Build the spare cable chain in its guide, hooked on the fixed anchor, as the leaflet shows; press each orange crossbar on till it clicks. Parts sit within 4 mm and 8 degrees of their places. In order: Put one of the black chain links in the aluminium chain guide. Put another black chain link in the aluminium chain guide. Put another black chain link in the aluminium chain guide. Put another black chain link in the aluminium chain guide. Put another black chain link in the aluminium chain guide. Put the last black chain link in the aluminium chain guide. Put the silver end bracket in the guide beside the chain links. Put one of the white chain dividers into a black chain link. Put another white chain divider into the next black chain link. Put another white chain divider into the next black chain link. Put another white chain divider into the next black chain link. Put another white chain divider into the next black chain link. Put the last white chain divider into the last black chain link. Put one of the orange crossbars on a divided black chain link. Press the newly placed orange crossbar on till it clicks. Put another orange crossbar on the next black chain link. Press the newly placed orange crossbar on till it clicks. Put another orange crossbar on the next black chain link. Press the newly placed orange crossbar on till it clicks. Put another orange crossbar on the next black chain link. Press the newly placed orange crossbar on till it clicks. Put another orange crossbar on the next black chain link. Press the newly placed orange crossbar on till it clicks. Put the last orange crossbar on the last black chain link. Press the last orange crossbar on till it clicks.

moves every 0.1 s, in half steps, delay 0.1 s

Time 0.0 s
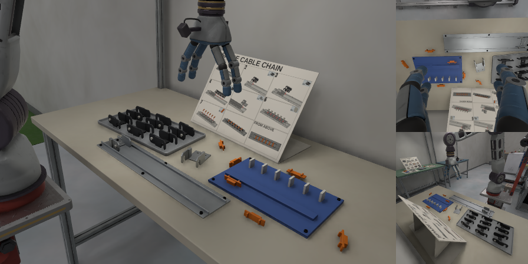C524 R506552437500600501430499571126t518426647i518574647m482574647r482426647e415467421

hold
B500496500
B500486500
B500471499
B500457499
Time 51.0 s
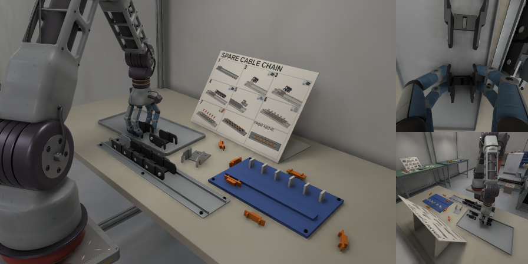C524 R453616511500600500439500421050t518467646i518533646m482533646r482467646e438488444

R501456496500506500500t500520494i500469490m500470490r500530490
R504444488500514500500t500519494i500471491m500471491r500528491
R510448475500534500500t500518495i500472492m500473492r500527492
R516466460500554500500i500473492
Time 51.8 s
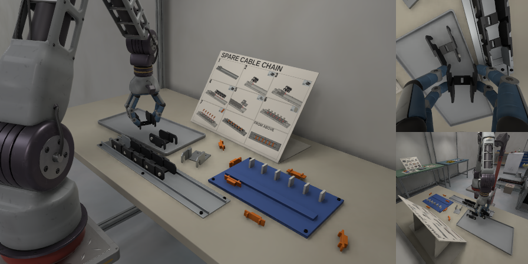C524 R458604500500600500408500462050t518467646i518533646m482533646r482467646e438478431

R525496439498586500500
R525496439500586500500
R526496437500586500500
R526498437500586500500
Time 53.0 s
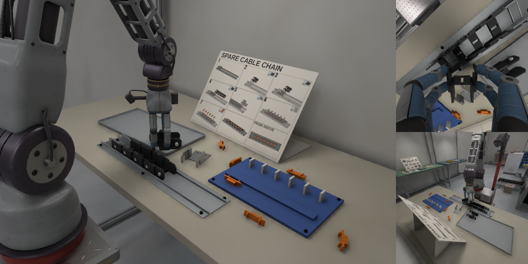C524 R474602461500600500491500600050t518467646i518533646m482533646r482467646e440468406

R526498437500586500500
R523500439500584500500
R520506450498570500500
R516516462498552500500
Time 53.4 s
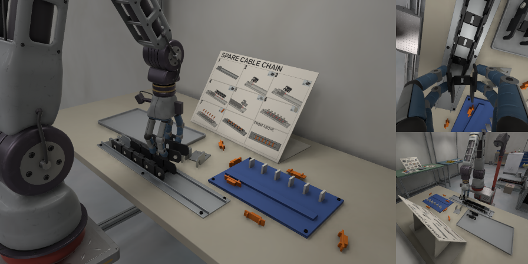C524 R479601448500600501551499586050t518467646i518533646m482533646r482467646e440467399

R509522479498532500500
R503520490500514500500
R500514498
R500504500500500498500
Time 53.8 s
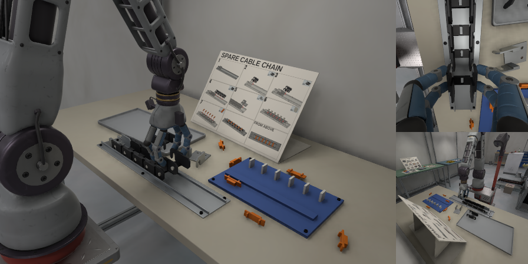C524 R482605443500600500572500570050t518467646i518533646m482533646r482467646e442467400

hold
R500500500
hold
R500502500500498502500
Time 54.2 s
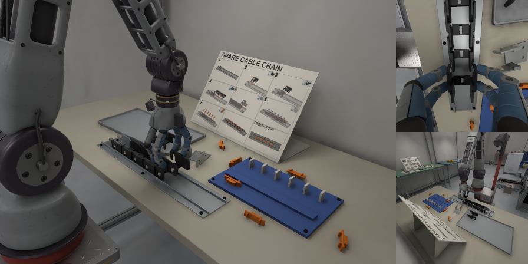C524 R482606443500600500572500570050t518467646i518533646m482533646r482467646e443467400

R500504500
R500508500
R498510500
R498512500
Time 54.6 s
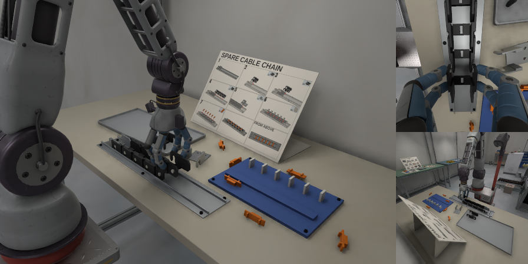C524 R482607443500600500571500570050t518467646i518533646m482533646r482467646e443468401

R500512500
R500512500
R500512500
R500512500
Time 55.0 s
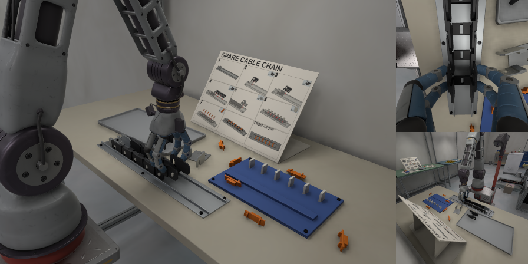C524 R481610442500600500571500570050t518467646i518533646m482533646r482467646e445468403

R500512500
R500510500
R500510500
R500512500
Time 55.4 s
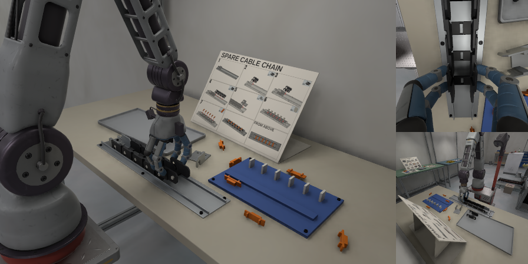C524 R481612443500600500571500570050t518467646i518533646m482533646r482467646e447469404

R500512500
R500512502
R500512502
R500512500
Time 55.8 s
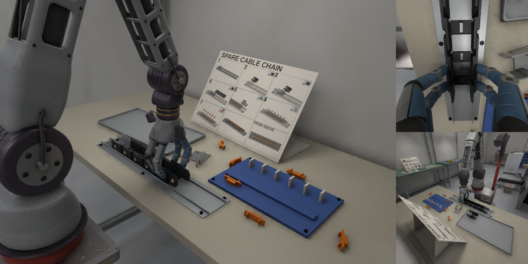C524 R481615443500600500571500570050t518467646i518533646m482533646r482467646e448470406

R500510500
R500506500
R500500500
hold
hold
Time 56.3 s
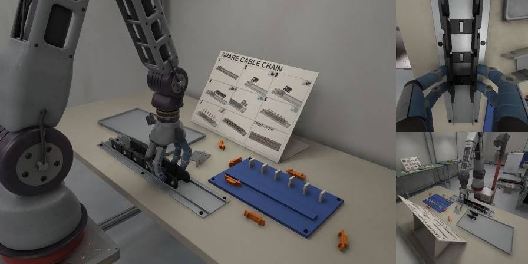C524 R481616443500600500571500570052t518466646i518534646m482534646r482466646e450471407

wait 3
Rt500516496i500476494m500476494r500524494
Rt500507499i500490498m500490498r500510498
Rt500499500i500500501m500500501r500500501
Ri500501500m500501500r500499500
Rt500499500
Ri500500499m500500499r500500499
Rt500498500i500502500m500502500r500499500
Rt500494500i500506500m500506500r500494500
Rt500494500i500507500m500506500r500493500
Rt500496500i500504500r500495500
Rm500502500r500498500
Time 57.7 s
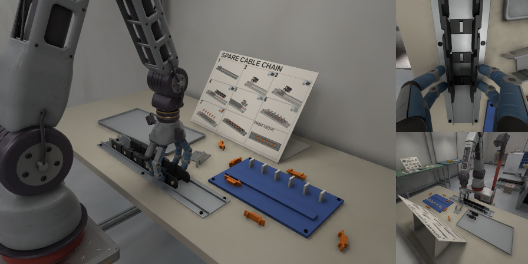C524 R481616443500600500571500570063t518460646i518540646m482539646r482461646e450471408

R500490500500498500500
R500476502
R499462508502486500500
R498458516500470500500
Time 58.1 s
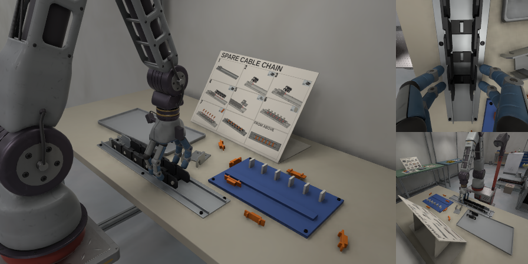C524 R481614443500600500571500571066t518459646i518541646m482541646r482459646e448470406

R496468526500448500500
R496484538500430500500
R495492546500418500500
R495496548500414500500
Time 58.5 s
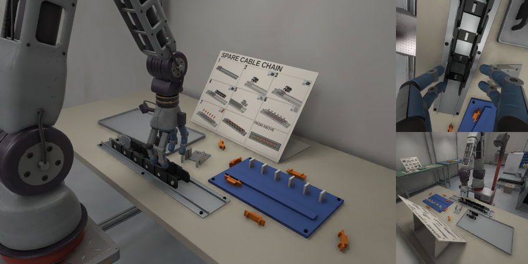C524 R481607448500600501543500590066t518459646i518541646m482541646r482459646e444469404

R495498548500412500500
R495498548500412500500
R493498547500410500500
R495498548500412500500
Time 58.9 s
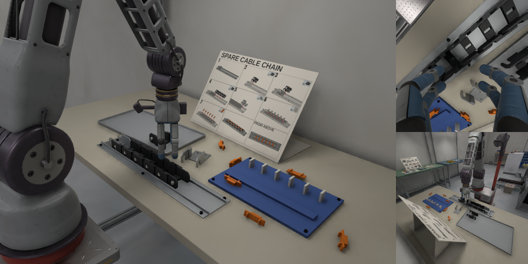C524 R479607458500600500481500598066t518459646i518541646m482541646r482459646e445470409

R495498548500412500500
R495498548500412500500
R495498548500412500500
R495496548500412500500
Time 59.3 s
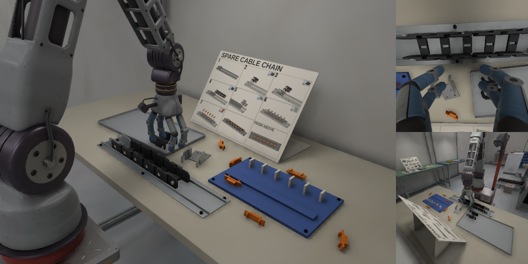C524 R478606468500600500426500567066t518459646i518541646m482541646r482459646e445472415

R495498546500410500500
R495498548502410500500
R495498548500412500500
R495498548500412500500
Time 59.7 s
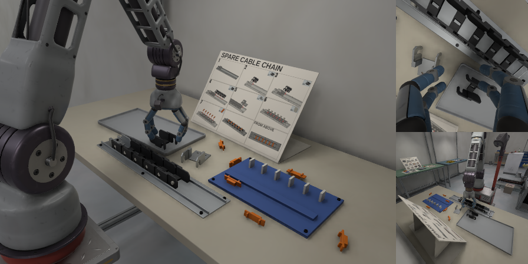C524 R477606478500600500400500509066t518459646i518541646m482541646r482459646e445474420

R493498547500412500500
R493500545500414500500
R494508540500428500500
R497518530500444500500
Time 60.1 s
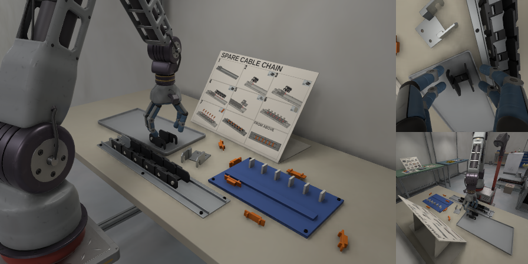C524 R476605488500600500414500448066t518459646i518541646m482541646r482459646e445477426

R499522518500466500500
R499520506
R500512502502496500500
hold
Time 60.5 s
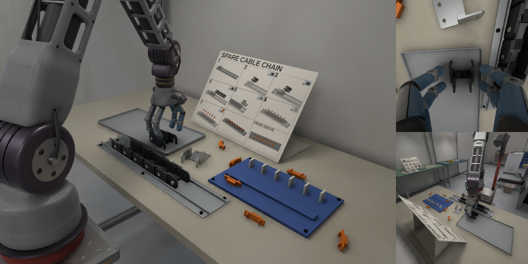C524 R475610492500600499432500427066t518459646i518541646m482541646r482459646e447480430

R500502500
hold
hold
R500508498
R500520498500502500500
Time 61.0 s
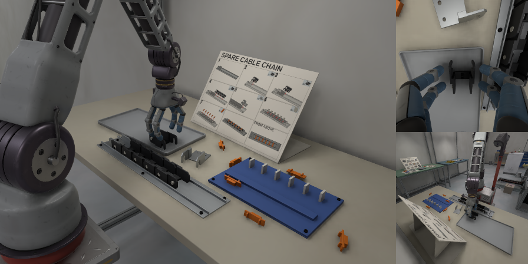C524 R475610492500600500432500427066t518459646i518541646m482541646r482459646e447480431

R500526500
R500526500t500501500i500499500m500499500r500501500
R500518500t500505500i500495500m500495500r500505500
R500510500r500508500
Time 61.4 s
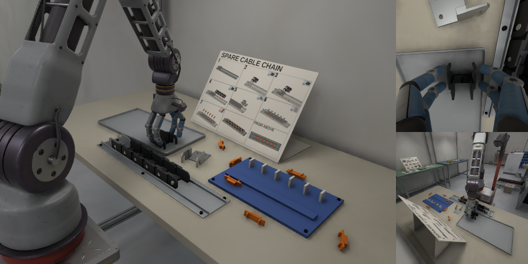C524 R475615492500600500432500427065t518460646i518541646m482541646r482459646e448482433

Rt500505500i500495500m500495500r500505500
Rt500505500i500495500m500495500r500505500
Rt500505500i500495500m500495500r500505500
Rt500501500i500495500m500495500
